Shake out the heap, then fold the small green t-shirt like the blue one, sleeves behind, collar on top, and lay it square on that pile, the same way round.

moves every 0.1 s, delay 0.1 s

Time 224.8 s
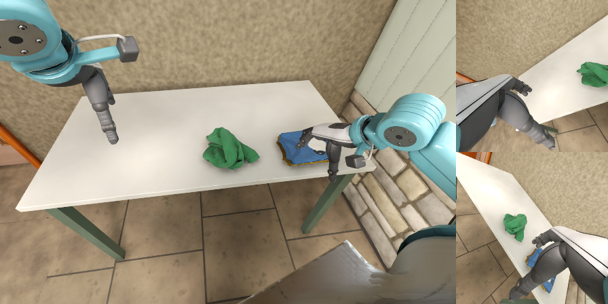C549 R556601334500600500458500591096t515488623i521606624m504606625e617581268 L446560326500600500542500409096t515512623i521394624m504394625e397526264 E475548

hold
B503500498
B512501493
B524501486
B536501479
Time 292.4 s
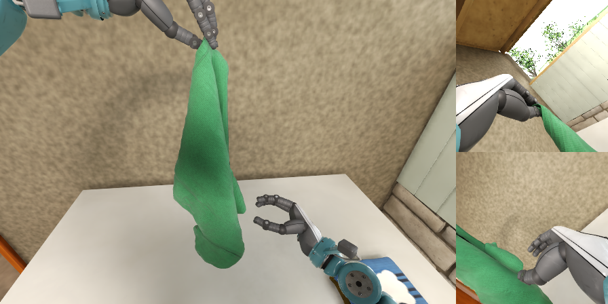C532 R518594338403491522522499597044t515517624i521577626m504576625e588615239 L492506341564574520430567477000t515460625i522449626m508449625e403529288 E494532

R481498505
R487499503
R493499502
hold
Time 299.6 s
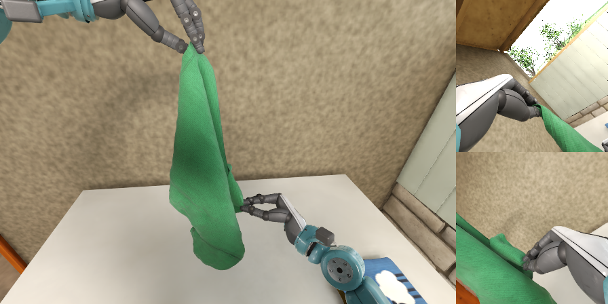C532 R513592341402504520520492598000t513537625i521547625m505551626e581617245 L486508340562576520428565477000t515460625i522449626m508449625e400530286 E494532

R511490503505498487500 L480507499499501503500
R511489502505498486500 L480507499499501503500
R510489501505498486500 L480508498499501503500
R509488502505498486500 L480509498499501503500
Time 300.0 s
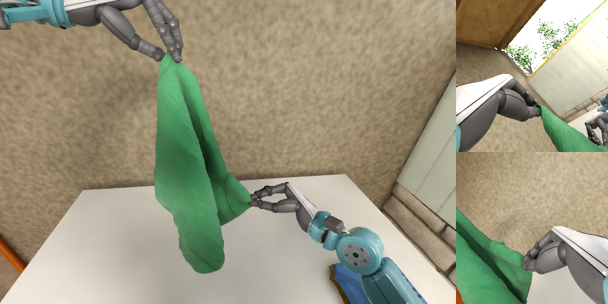C532 R517588342404522518514481597000t513537625i521547625m505551626e588614250 L477511340560578518425562478000t515460625i522449626m508449625e396532284 E494532

R508487502505498487500 L481510499499502503500
R508487502506498487500 L482510499
R508487502506498486500 L482511499500501502500
R507485502505498486500 L482512499499501503500e492503494
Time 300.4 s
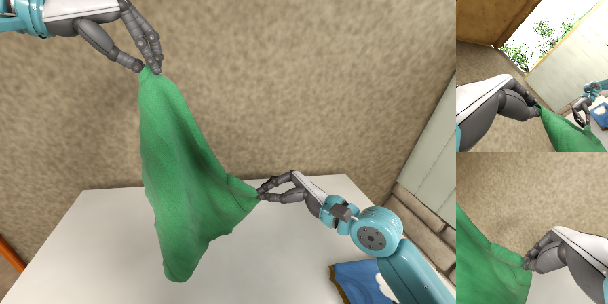C532 R521584343410540518507472596000t513538625i521547625m505551626e595609256 L469515339557581516422559479000t515460625i522449626m508448625e392535282 E494532

R506485501505498487500 L481512499499501503500e491502492
R505485501505498487500 L482512499499501503500
R505485501505498486500 L483513498499501503500
R504484502505498486500 L484514499499501503500
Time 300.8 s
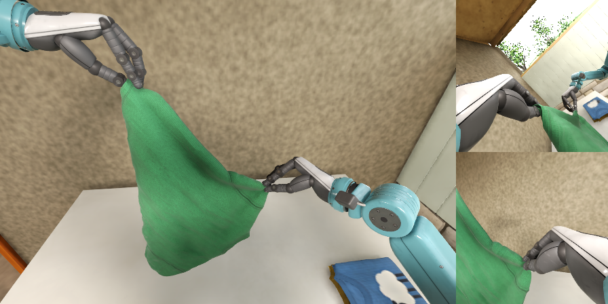C532 R524578343419556519497464593000t513538625i521547625m505551626e601602264 L461521339554583514420556479000t515460625i522449626m508448625e389537279 E494532

R504484502505498486500 L484514499499502503500
R503484501505498487500 L484514499500502503500
R502483501505498487500 L485515499500501503500
R502483501505498486500 L485516499499501503500
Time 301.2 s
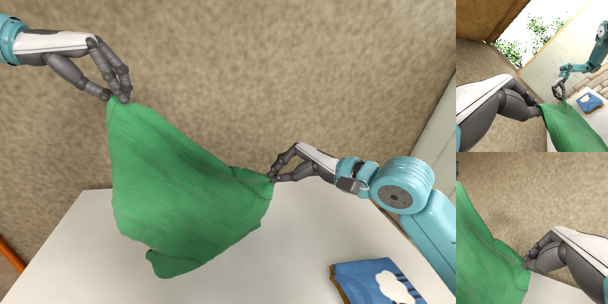C532 R527572344432570522487459590000t513538625i521547625m505551626e604594272 L454527338551585513417552481000t515460625i522449626m508448626e386539277 E494532

R502482501505498486500 L486516500499501503500
R501482500505498487500 L487517500499501503500
R499482500505498487500 L487517499499501503500
R498482500506498486500m500486493 L487518499499501503500
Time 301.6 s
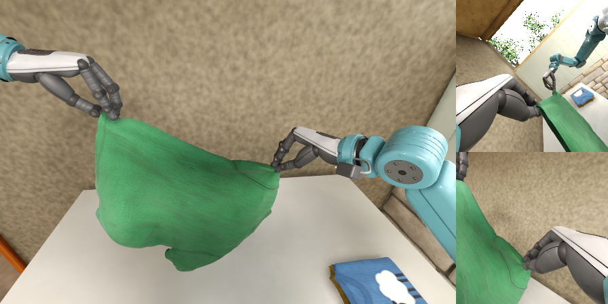C532 R528565345447581526475456586000t513538625i521547624m505552626e605585281 L447534338547587511415549481000t515460625i522449626m508448626e384542275 E494532

R498482500506498486500 L488518500499501503500
R497482500505498487500 L490519500499501503500e495502494
R497482500505498487500t507539480 L491519499499501503500e496503496
R497484500504499488500 L492516499500501502500e497505497
